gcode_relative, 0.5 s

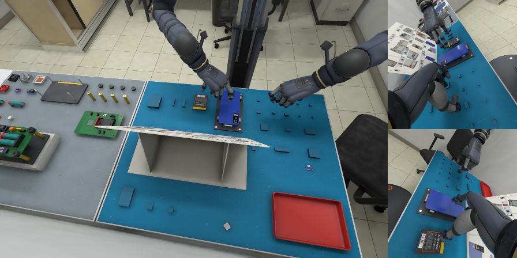R 332 -67 90, 0 0 -100, 14 99 0, 94, tips 15 -8 124, 24 102 126, 6 102 125, -10 40 66, -21 39 60. L 310 180 86, -7 -2 -100, -28 96 0, 30, tips 16 -16 107, 16 -78 107, 6 -44 74, -10 -40 66, -21 -39 60. Base. Camera 804 9 649, -46 -18 -87, -27 96 -5

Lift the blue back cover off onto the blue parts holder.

T1 G91 G1 X6.9 Y51.8 Z-21.1 A-0.2 B-0.1 C13.6 S94.4
T2 G91 G1 X-0.4 Y0.5 Z-0.5 A0.0 B0.0 C0.0 S30.0
